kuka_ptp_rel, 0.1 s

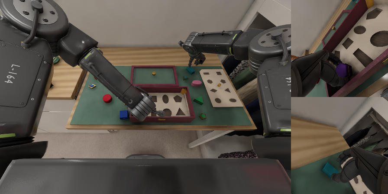R joints 99 25 -131 63 77 -68 108, 663 -299 69, 0 0 -100, 46 -89 0, 37, tips 12 15 105, 20 64 105, 5 64 105, -9 34 56, -18 33 50. L joints 109 6 -128 130 59 -75 129, 358 24 51, -11 14 -98, -99 -1 11, 38, tips 13 -13 104, 19 -64 105, 5 -63 106, -8 -35 47, -19 -36 43. Torso joints 741. Base. Head 0 57. Camera 124 -1 538, 54 0 -84, 0 -100 0

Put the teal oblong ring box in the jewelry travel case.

R: PTP_REL {A1 -1.16, A2 -0.31, A3 0.09, A4 -0.82, A5 -0.44, A6 0.59, A7 0.27}
R: GRIP(29.0)
R: SET_thumb({thumb_x 0.0, thumb_y 3.5, thumb_z 0.0})
R: SET_index({index_x 0.0, index_y -2.0, index_z 0.5})
R: SET_middle({middle_x 0.0, middle_y -2.6, middle_z 0.0})
L: PTP_REL {A1 -0.16, A2 0.16, A3 -0.21, A4 0.06, A5 -0.58, A6 0.25, A7 0.02}
L: GRIP(23.6)
